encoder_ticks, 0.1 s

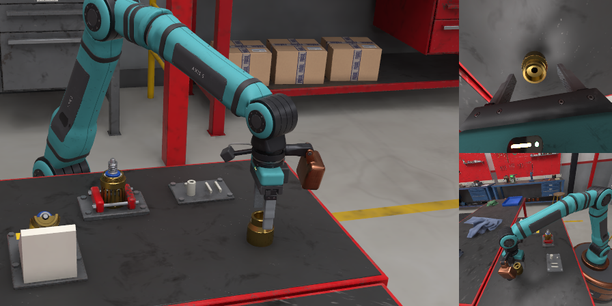R joints -9 20 84 0 76 -56, 845 122 68, 0 0 -100, -91 42 0, 84. Camera 1955 -809 865, -73 55 -42, 57 82 6
1948,2277,3000,2050,2913,1409,84

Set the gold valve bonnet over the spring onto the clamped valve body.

1950,2286,3031,2049,2871,1408,84
